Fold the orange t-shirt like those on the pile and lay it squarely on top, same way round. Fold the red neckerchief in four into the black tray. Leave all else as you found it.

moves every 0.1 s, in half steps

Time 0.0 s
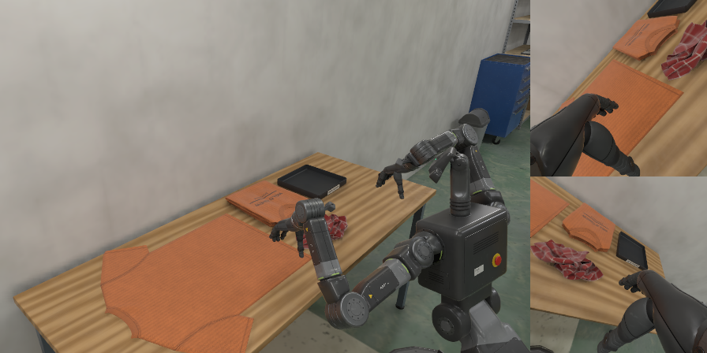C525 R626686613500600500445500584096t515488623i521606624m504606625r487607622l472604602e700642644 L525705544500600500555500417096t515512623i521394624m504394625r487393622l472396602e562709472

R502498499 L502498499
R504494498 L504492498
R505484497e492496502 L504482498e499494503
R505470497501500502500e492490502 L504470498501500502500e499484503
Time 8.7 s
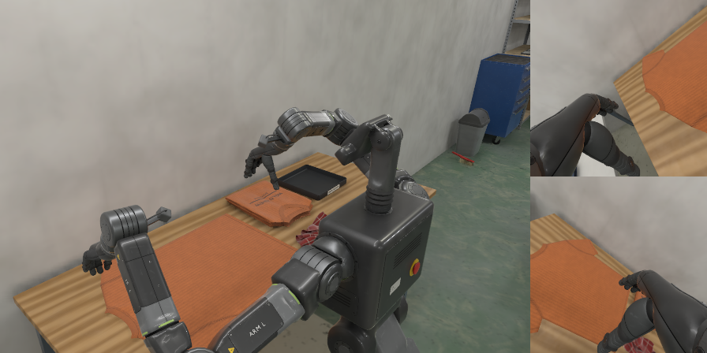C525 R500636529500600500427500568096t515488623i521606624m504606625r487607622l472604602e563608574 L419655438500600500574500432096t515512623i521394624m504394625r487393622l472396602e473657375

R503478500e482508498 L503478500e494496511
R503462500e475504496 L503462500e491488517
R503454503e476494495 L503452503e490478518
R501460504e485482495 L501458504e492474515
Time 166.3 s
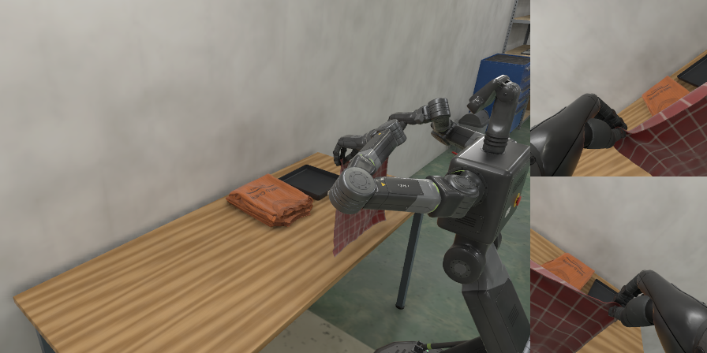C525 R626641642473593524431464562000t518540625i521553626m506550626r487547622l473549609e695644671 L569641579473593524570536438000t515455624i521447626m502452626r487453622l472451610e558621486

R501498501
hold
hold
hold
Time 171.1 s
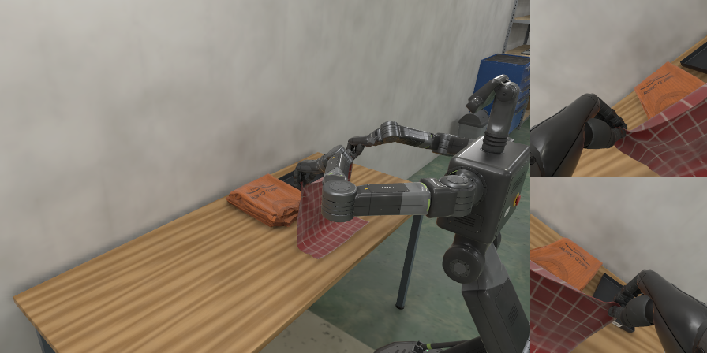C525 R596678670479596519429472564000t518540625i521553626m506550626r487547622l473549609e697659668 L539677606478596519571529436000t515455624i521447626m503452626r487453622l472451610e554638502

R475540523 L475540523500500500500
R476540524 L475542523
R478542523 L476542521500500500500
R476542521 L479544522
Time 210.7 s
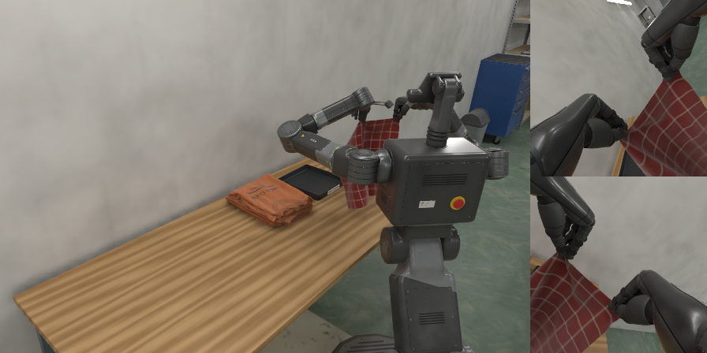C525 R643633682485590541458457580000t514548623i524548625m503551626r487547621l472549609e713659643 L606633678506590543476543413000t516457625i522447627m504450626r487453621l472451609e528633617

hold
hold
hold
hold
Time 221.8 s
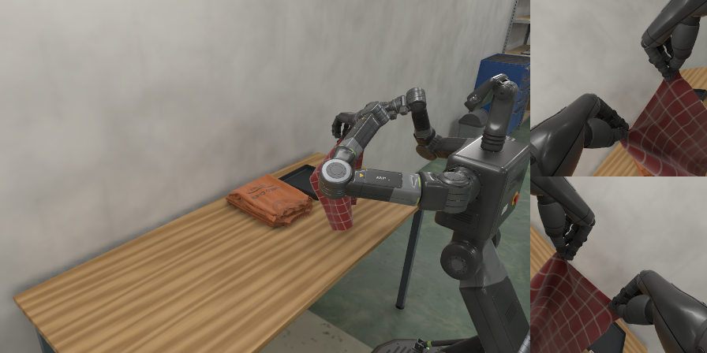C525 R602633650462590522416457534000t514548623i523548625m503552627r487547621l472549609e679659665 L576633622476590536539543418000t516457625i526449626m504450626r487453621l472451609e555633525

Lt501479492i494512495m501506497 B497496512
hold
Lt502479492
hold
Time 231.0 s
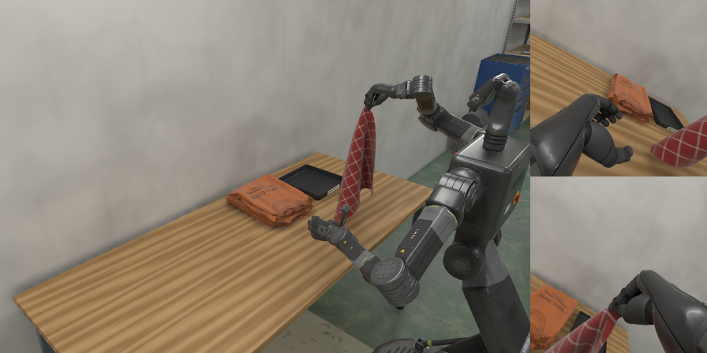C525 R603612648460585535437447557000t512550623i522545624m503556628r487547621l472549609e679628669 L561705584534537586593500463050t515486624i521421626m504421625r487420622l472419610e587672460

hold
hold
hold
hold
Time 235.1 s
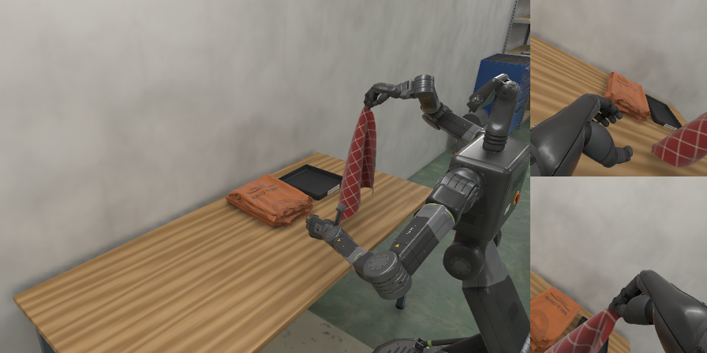C525 R603611647457584534431445547000t512550623i522545624m503556628r487547621l472549609e683627671 L559705586540537584590500457050t515486624i521421626m504421625r487420622l472419610e581668463

R502492493509468498500 L482498519500516500500
R502492493508468500500 L483500520500516500500
R502492493508468500500 L483498520499516501500
R502494493507468499500 L485496522499516501500
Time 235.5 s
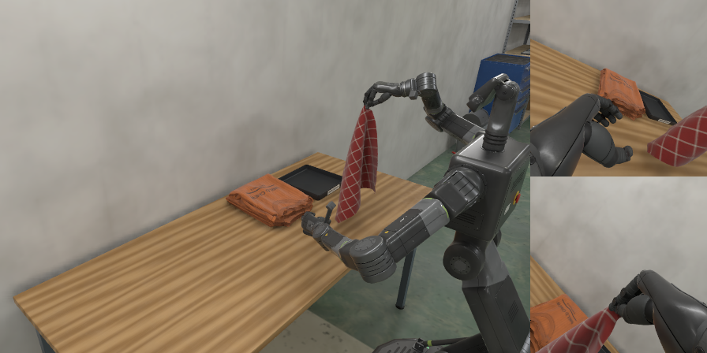C525 R602610645451582528422444527000t512550623i522545624m503556628r487547621l472549609e688630673 L555705590549537579585500447050t515486624i521421626m504421625r487420622l472419610e572661470

R502494493507468499500 L486496521499516501500
R502494493507468499500 L486498521500516500500
R503494494508470500500 L486498521500516500500
R503496494508470500500 L488498522500516500500
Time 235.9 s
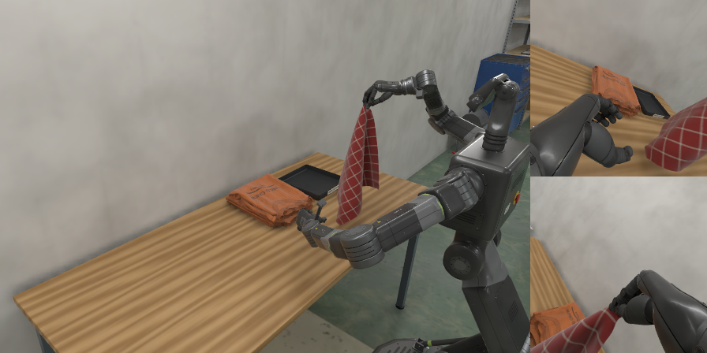C525 R602609643446581522417444506000t512549623i522545624m503556628r487547621l472549609e692633675 L552705594558537573578500438050t515486624i521421626m504421625r487420622l472419610e567657478

R503498494508468500500 L488498522499516501500
R503498497508468503500 L488498522499518501500
R503498497508468506500 L489496524500518500500
R503498497507468507500 L490496525500518500500
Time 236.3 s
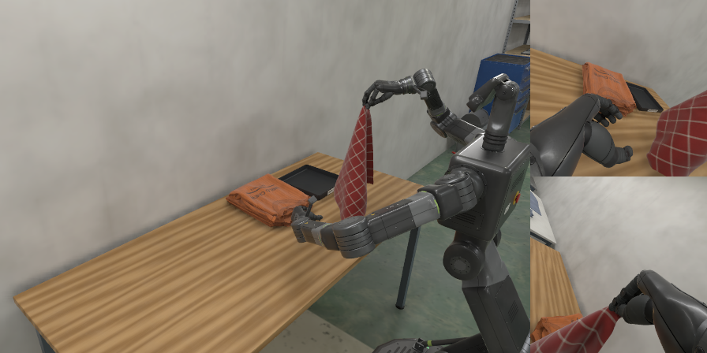C525 R601609642441579514420443484000t512549623i522545624m503556628r487547621l472549609e695637675 L550705599566537565570500428050t515486624i521421626m504421625r487420622l472419610e563656486

R504498496507468505500 L492498524500516500500
R504498496508470506500 L492498524500516500500
R503498494508470506500 L492498524500518500500
R503500497508468506500 L490496525499518501500
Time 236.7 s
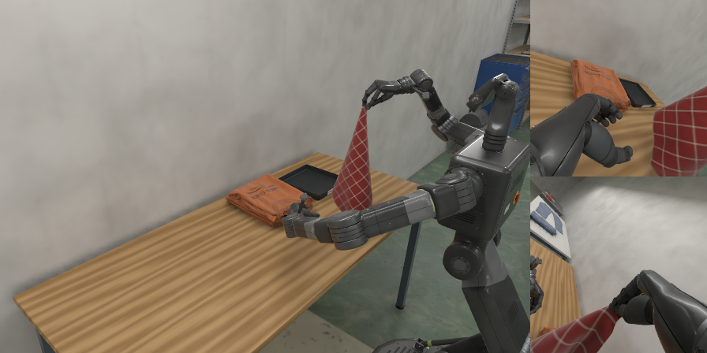C525 R601609641436576505427441465000t512549623i522545624m503556628r487547621l472549609e697641675 L548705603574537556561500421050t515486624i521421626m504421625r487420622l472419610e560656495

R501498499508468506500 L493498525499518501500
R501498499505470506500 L495498524500516500500
R503500497507472505500 L496498522500516500500
R503500497506476503500 L496496520500512500500
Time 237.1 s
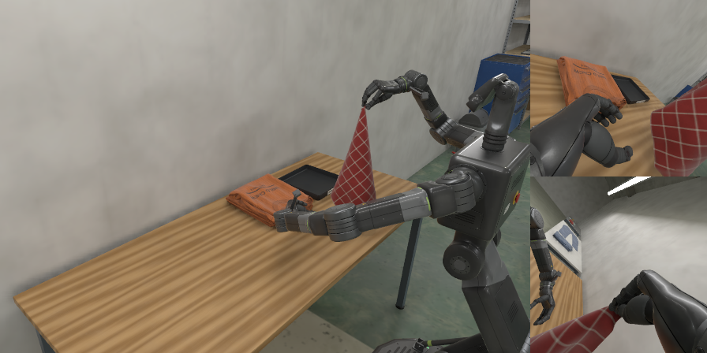C525 R601609641433574495439441447000t512549623i522545624m503556628r487547621l472549609e696645675 L546706608580537547551499414050t515486624i521421626m504421625r487420622l472419610e559657506

R503498497506482503500 L499496514500508500500
L500496506500504500500
hold
hold
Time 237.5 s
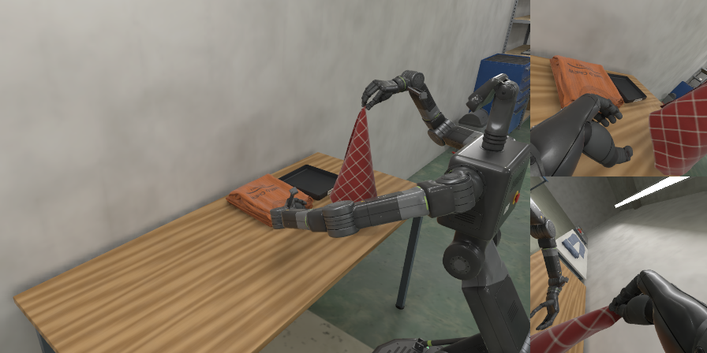C525 R601609640432573491444441441000t512549623i522545624m503556628r487547621l472549609e694646674 L546705610582537544547499412050t515486624i521421626m504421625r487420622l472419610e559657510

hold
hold
hold
hold
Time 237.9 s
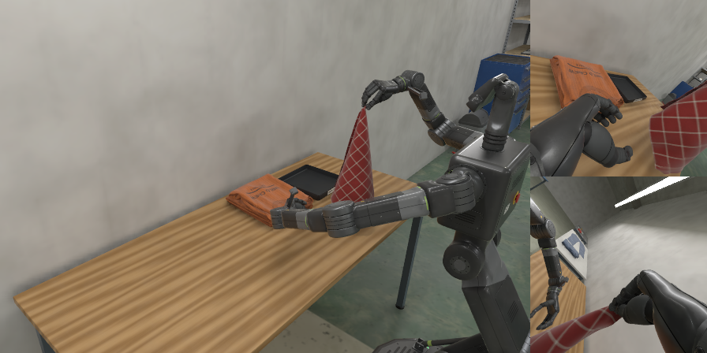C525 R601609640432573491444441441000t512549623i522545624m503556628r487547621l472549609e694646674 L546705610582537544547499412050t515486624i521421626m504421625r487420622l472419610e559657510

hold
L503500497
hold
L501498499
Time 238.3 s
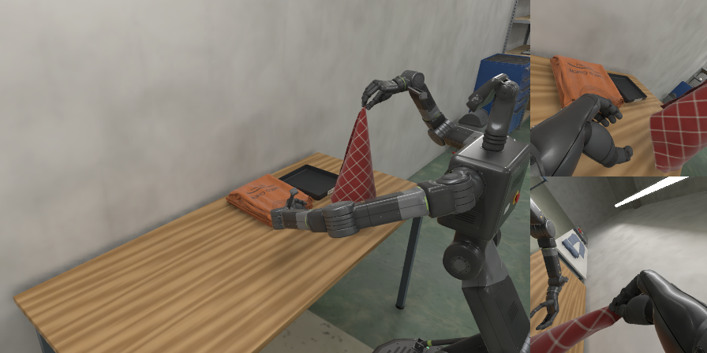C525 R601609640432573491444441441000t512549623i522545624m503556628r487547621l472549609e694646674 L546706609582537544547499412050t515486624i521421626m504421625r487420622l472419610e559657510

hold
hold
hold
hold
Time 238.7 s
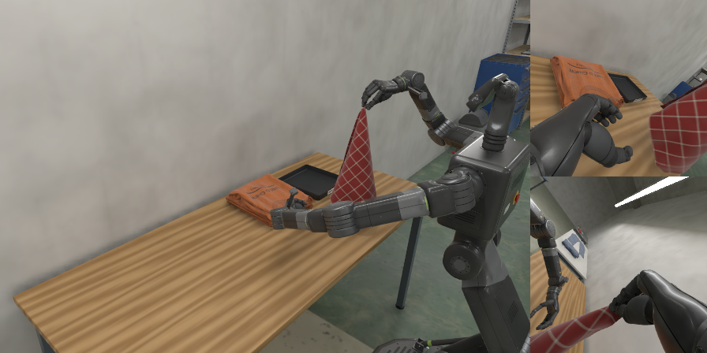C525 R601609640432573491444441441000t512549623i522545624m503556628r487547621l472549609e694646674 L546705609582537544547499412050t515486624i521421626m504421625r487420622l472419610e559657510

hold
hold
hold
hold
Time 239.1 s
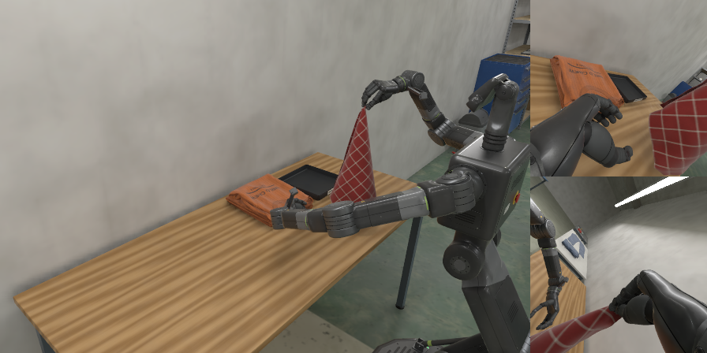C525 R601609640432573491444441441000t512549623i522545624m503556628r487547621l472549609e694646674 L546705609582537544547499412050t515486624i521421626m504421625r487420622l472419610e559657510

hold
hold
hold
hold
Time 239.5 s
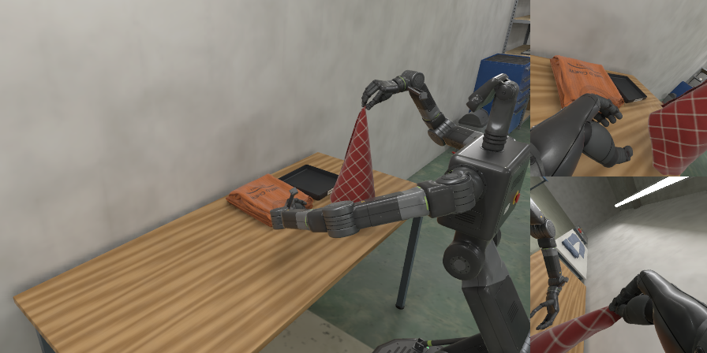C525 R601609640432573491444441441000t512549623i522545624m503556628r487547621l472549609e694646674 L546705609582537544547499412050t515486624i521421626m504421625r487420622l472419610e559657510

hold
hold
hold
hold
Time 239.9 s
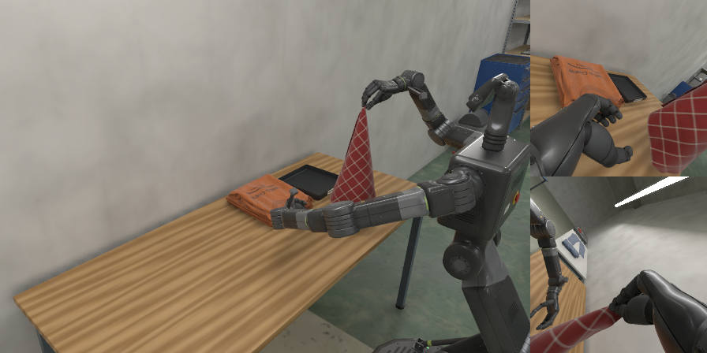C525 R601609640432573491444441441000t512549623i522545624m503556628r487547621l472549609e694646674 L546705609582537544547499412050t515486624i521421626m504421625r487420622l472419610e559657510

hold
hold
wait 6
R501498501497504500500 L507496496501498501500t500495500i500505500m500505500r500505500l500503500
R501498504496512498500 L512494492501494501500t501490499i500505499m500503499l500505500
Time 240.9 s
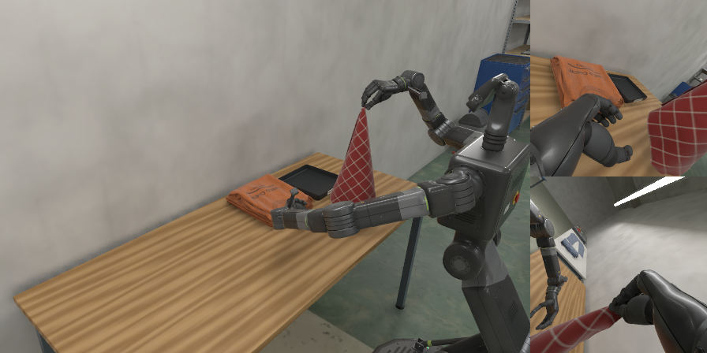C525 R601609641433573491443441443000t512549623i522545624m503556628r487547621l472549609e694646674 L546705609581537545548500412046t515483625i521423626m504423625r487423622l472420610e559657510

R501498507494520497500 L518492487500490500500t500498500i500502500m500502500r500502500l500500499e499488463
R500496508494524497500 L522490483501486499500t500494499i500504499m500502499r500501500l500502500e499486455
R497496508493528495500 L525490483501484499500t501485497i500510499m500505500l500501500e504488448
R495498510493530495500 L528490483501482499500t500499500i500501500m500500501
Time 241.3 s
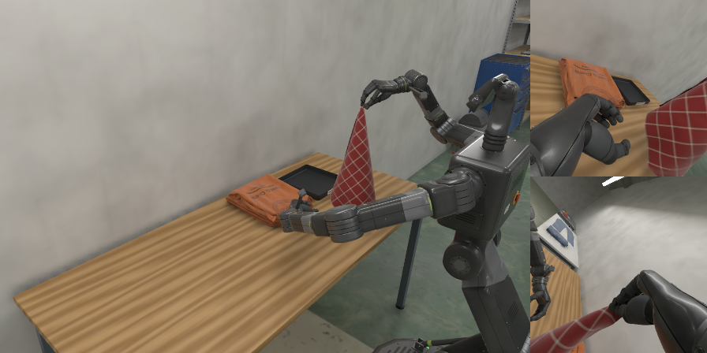C525 R600609643434575500432441457000t512549623i522545624m503556628r487547621l472549609e696643675 L550704606577537553557500418028t516472623i521431625m504427625r487425622l472423609e559655501

R497498511492530494500 L529488484501482499500t500505501m500500501
R495498513492530494500 L529488487501484499500i500494501
R495498513492532494500 L529490487501484499500
R494498511493532495500 L529488490501484499500t500502500
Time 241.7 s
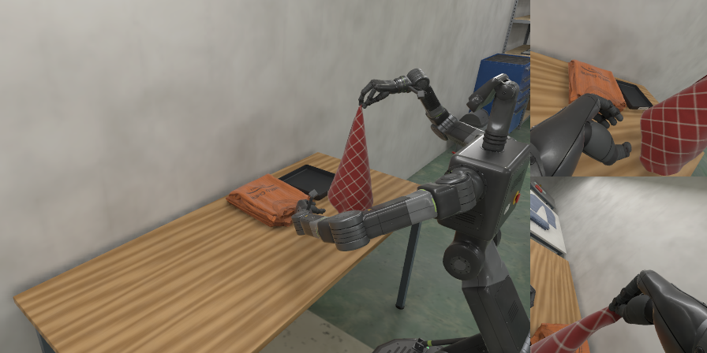C525 R599610646439578509422442476000t512549623i522545624m503556628r487547621l472549609e696640675 L555702604570535562566500425039t515480624i521426626m504426626r487425622l472423609e561655491

R494498511493530495500 L529488490501484499500
R494496511493530495500 L530488492501482499500
R492496512492530497500 L533490492501482499500
R492498512492530497500 L533490495503484500500
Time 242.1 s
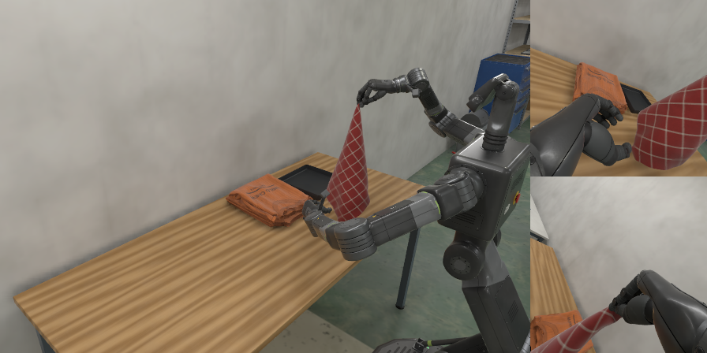C525 R597610649444581517418443496000t512549623i522545624m503555628r487547621l472549609e693636675 L561700603562534570575500434040t515480624i521426626m504426626r487425622l472423609e564656483

R492500512492532500500 L533488495504486499500
R491498514492532500500 L536488497503486497500
R491498514493532501500t505515493m502488494 L540488499503486497500
R491498514493530501500t504513494 L542488505503486497500
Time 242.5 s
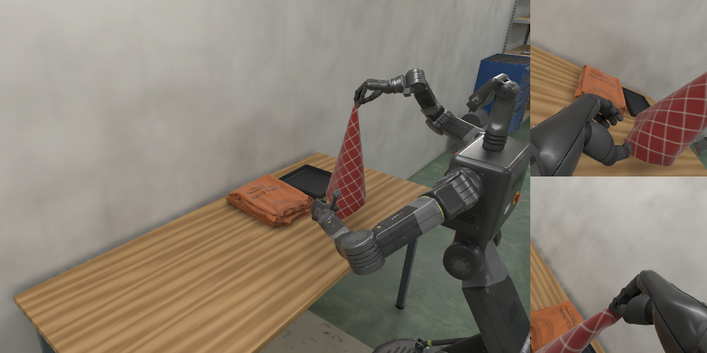C525 R594610652449582524419444518000t513550623i522545624m504555628r487547621l472549609e689633674 L567698603555532577581500441040t515480624i521426626m504426626r487425622l472423609e569663478

R491498514493530501500 L543490509503486497500
R491498514492530500500 L545488514504486499500
R491498514492532500500 L546488518504486499500
R492498512493532501500 L547488522504484499500
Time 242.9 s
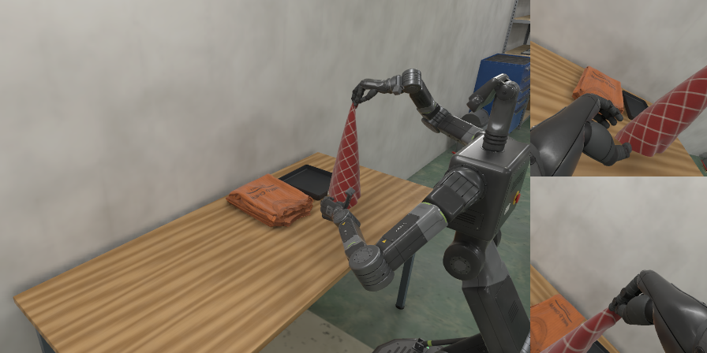C525 R592610655454584530425446538000t513549623i522545624m504555628r487547621l472549609e683630671 L575696606548530583586501450040t515481624i521426626m504426626r487425622l472423609e576675476

R492498510493528501500t504515494 L548488532503484497500
R494498508494526503500t504513495 L553490541503484497500
R495496510496522501500 L561490555504484499500
R497498508497518503500 L568490563504484499500e550584576
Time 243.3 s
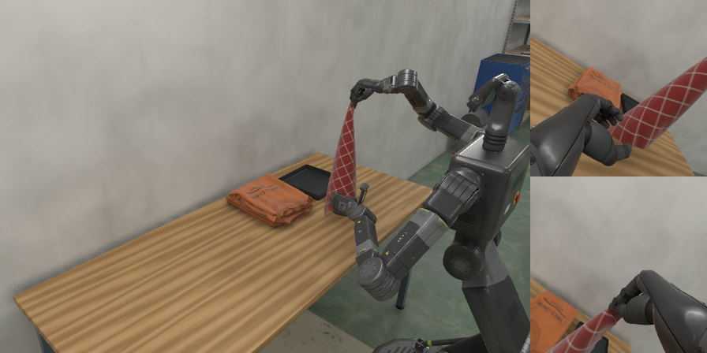C525 R590610657459585534433447552000t513550623i522545624m504555628r487547621l472549609e678627669 L586695615538527588592500460040t515481624i521426626m504426626r487425622l472423609e584690484

R498498507497514503500 L562490560503486500500
R501498504499510501500 L549490548500490500500
L528496525500494500500
R501498499 L511496509
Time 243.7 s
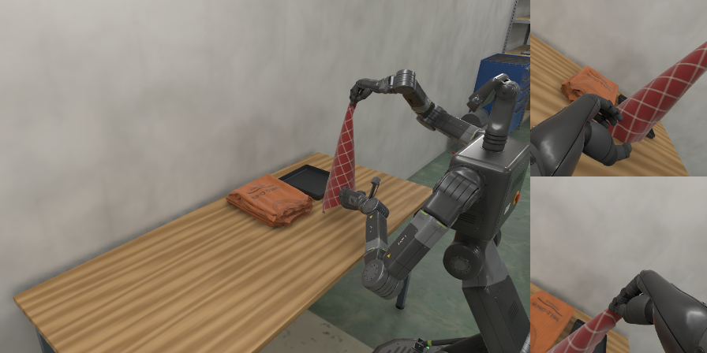C525 R590610658460585535437447556000t513550623i522545624m504555628r487547621l472549609e676627668 L594693624533526591594500466040t515481624i521426626m504426626r487425622l472423609e591701496

hold
hold
hold
hold
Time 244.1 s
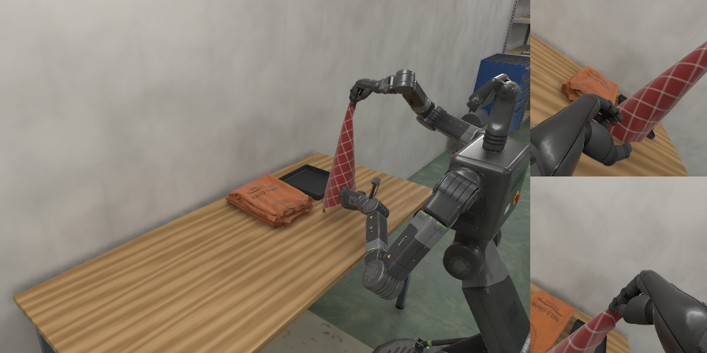C525 R590610658460585535437447556000t513550623i522545624m504555628r487547621l472549609e676627668 L593693624533526591594500466040t515481624i521426626m504426626r487425622l472423609e592702497

hold
hold
hold
hold
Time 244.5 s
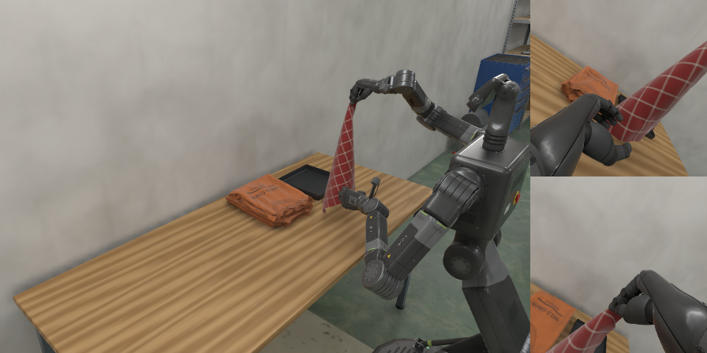C525 R590610658460585535437447556000t513550623i522545624m504555628r487547621l472549609e676627668 L593693624533526591594500466040t515481624i521426626m504426626r487425622l472423609e592702497

hold
hold
hold
hold
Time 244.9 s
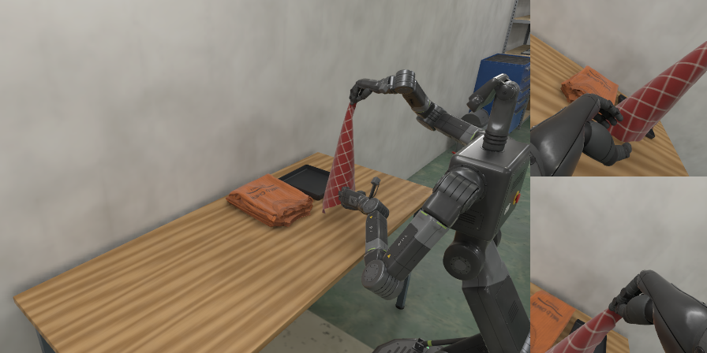C525 R590610658460585535437447556000t513550623i522545624m504555628r487547621l472549609e676627668 L593693624533526591594500466040t515481624i521426626m504426626r487425622l472423609e592702497

hold
hold
hold
hold
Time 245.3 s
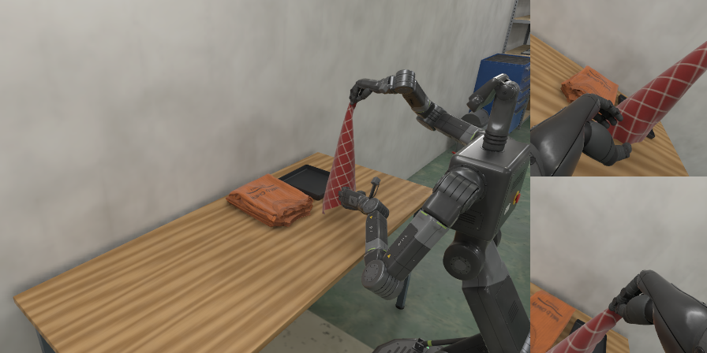C525 R590610658460585535437447556000t513550623i522545624m504555628r487547621l472549609e676627668 L593693624533526591594500466040t515481624i521426626m504426626r487425622l472423609e592701497

hold
hold
hold
hold
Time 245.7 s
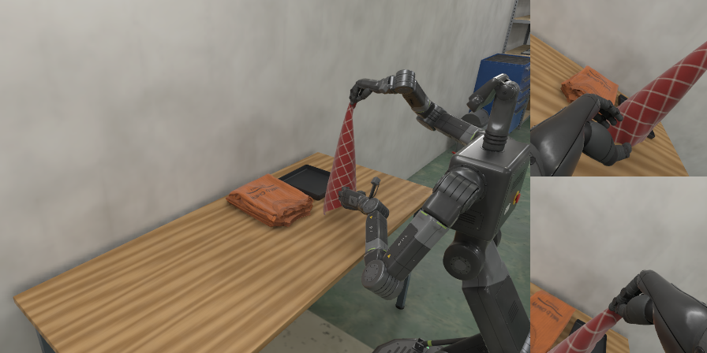C525 R590610658460585535437447556000t513550623i522545624m504555628r487547621l472549609e676627668 L593693624533526591594500466040t515481624i521426626m504426626r487425622l472423609e592701497

hold
hold
hold
hold
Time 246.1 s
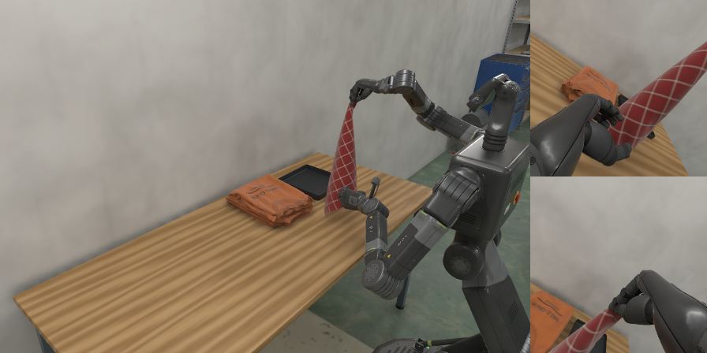C525 R590610658460585535437447556000t513550623i522545624m504555628r487547621l472549609e676627668 L593693624533526591594500466040t515481624i521426626m504426626r487425622l472423609e592702497

hold
hold
hold
hold
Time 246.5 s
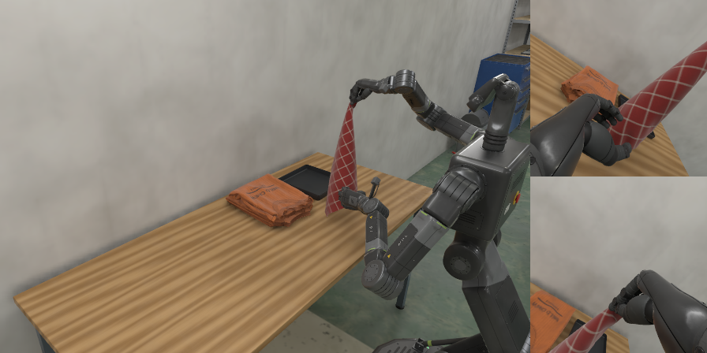C525 R590610658460585535437447556000t513550623i522545624m504555628r487547621l472549609e676627668 L593693624533526591594500466040t515481624i521426626m504426626r487425622l472423609e592702497

hold
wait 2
R506498495501496501500 L493498490496502501500
R509498489503488500500 L484498479490504504500
R512498484507480499500 L469496466484508509500
